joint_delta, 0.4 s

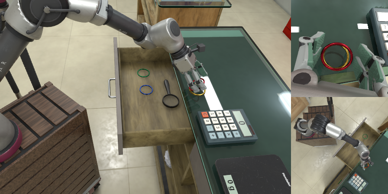R joints -64 38 89 -52 30 -100, 725 559 230, 58 28 -76, 44 -90 0, 70. Camera 937 -114 839, -39 56 -73, 78 62 6

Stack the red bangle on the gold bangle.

R506519496483488516514
